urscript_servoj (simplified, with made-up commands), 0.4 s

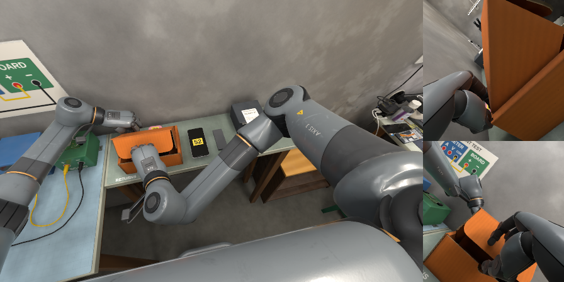R joints 71 21 -111 112 -15 -94 119, 439 135 121, 59 16 -79, 76 21 61, 15, tips 17 25 124, 26 70 125, 6 44 75, -13 41 67. L joints 36 41 -33 52 -71 72 76, 608 186 46, 14 -25 -96, 3 97 -25, 0, tips 16 -40 123, 24 -50 125, 6 -44 69, -13 -41 61. Torso joints 728. Base. Head -12 55. Camera 121 -15 620, 56 -11 -82, -20 -98 0
right: servoj([1.2374, 0.3601, -1.9329, 1.9590, -0.2679, -1.6353, 2.0810])
right: rq_move(216)
right: set_thumb([0.017, 0.025, 0.124])
right: set_index([0.026, 0.070, 0.125])
right: set_middle([0.006, 0.044, 0.075])
right: set_ring([-0.013, 0.041, 0.067])
left: servoj([0.6358, 0.7085, -0.5798, 0.9087, -1.2453, 1.2615, 1.3260])
left: rq_move(255)
left: set_thumb([0.016, -0.040, 0.123])
left: set_index([0.024, -0.050, 0.125])
left: set_middle([0.006, -0.044, 0.069])
left: set_ring([-0.013, -0.041, 0.061])
set_torso([0.728])
set_base([0.000, 0.000, 0.0000])
set_head([-0.2008, 0.9638])

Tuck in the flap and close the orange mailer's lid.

right: servoj([1.2374, 0.3598, -1.9329, 1.9570, -0.2673, -1.6336, 2.0814])
right: rq_move(213)
right: set_index([0.026, 0.070, 0.126])
left: servoj([0.6263, 0.7617, -0.5666, 1.0101, -1.2437, 1.2668, 1.3915])
left: set_thumb([0.017, -0.042, 0.122])
left: set_index([0.024, -0.048, 0.124])
left: set_middle([0.006, -0.044, 0.070])
left: set_ring([-0.013, -0.042, 0.061])
set_base([0.000, 0.000, 0.0003])
set_head([-0.1994, 0.9631])
